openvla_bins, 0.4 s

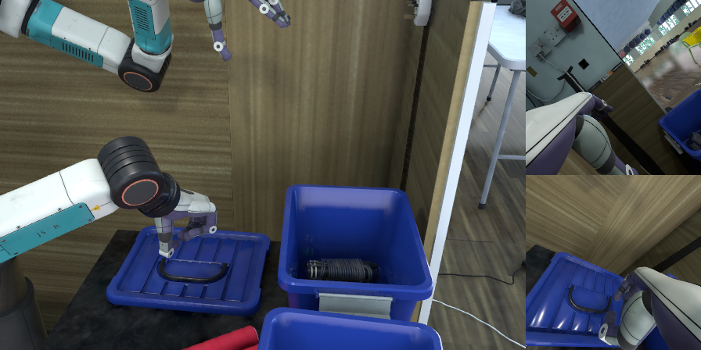R -130 115 822, 0 87 49, 50 -43 75, 7, tips 17 28 103, 18 64 104, 6 36 86, -9 31 78, -18 32 70. L -16 -233 843, 49 79 37, -86 37 34, 93, tips 15 10 122, 21 -103 119, 4 -105 123, -13 -106 119, -28 -102 98. Camera 606, 0 -87 -49

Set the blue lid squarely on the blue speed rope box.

130 161 161 128 81 100 21 128 130 128 129 128 128 128 128 128 128 128 128 128 128 128 128 128 128 128 128 128 255 128 128 128 128 128 128 128 128 128 128 128 128 128 128 128
